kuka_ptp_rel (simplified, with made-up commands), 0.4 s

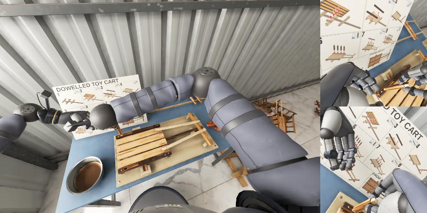R joints 94 -5 -97 102 54 -86 98, 431 161 149, 1 1 -100, 98 22 1, 0, tips 16 37 124, 16 57 125, 6 45 63, -10 43 56, -22 42 51. L joints 28 69 -29 98 121 -71 28, 442 263 152, -49 -77 -41, -84 29 47, 20, tips 15 -29 124, 21 -64 126, 4 -64 125, -12 -65 122, -28 -67 110. Torso joints 666. Base. Camera 130 -9 578, 68 -8 -73, -11 -99 0

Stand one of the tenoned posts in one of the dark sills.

R: PTP_REL {A1 -1.36, A2 0.16, A3 0.61, A4 0.01, A5 -1.14, A6 -0.81, A7 -0.59}
L: GRIP(20.1)
